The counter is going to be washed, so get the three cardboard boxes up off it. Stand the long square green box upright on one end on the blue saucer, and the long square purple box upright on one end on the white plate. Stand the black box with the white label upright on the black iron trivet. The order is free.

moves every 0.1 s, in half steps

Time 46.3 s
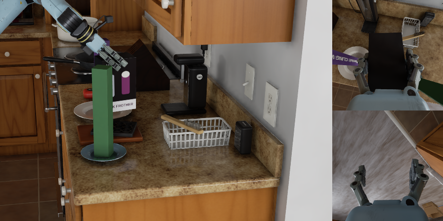C519 R368728544499600500553500585104e304690585 L461624719566570526536500407085e375565765

L489532477500514502500
L496536491
L498524500
hold
hold
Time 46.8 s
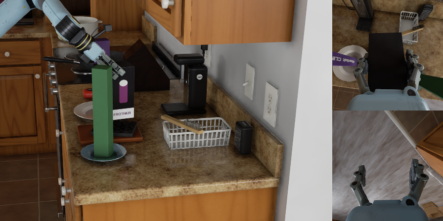C519 R368728544499600500553500585104e304690585 L460630717567571523532500405085e377570767

hold
L498510498500500498500
L497522497499500496500
L496534499
L498536500
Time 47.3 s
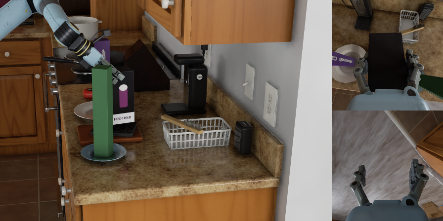C519 R368728544499600500553500585104e304690585 L460636717568570523532499405085e379574769

L498530500
L498520498
L496514499
L498508500
L498504500
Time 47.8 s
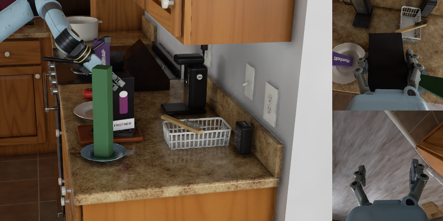C519 R368728544499600500553500585104e304690585 L460640717568570523533499405085e382578769

hold
hold
L498502502500500500511
hold
L498502500
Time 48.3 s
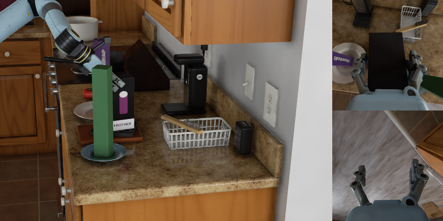C519 R368728544499600500553500585104e304690585 L460641717568570523533499405100e382578769

hold
hold
hold
hold
L486486497
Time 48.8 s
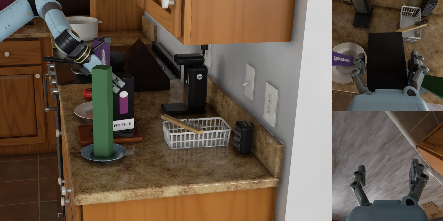C519 R368728544499600500553500585104e304690585 L460641717568570523533499405104e382578769

L473472492
L460458487
L454448486
L453432492498502500500
L453422502
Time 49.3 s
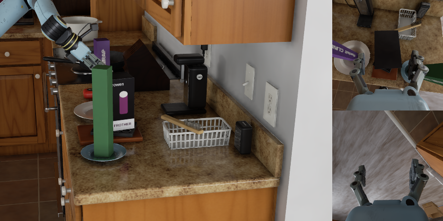C519 R368728544499600500553500585104e304690585 L449627714568570521531498405104e375571770

L457420519500500500500
L464424533502498500500
L470434534
L474444533502498500500
L480454526
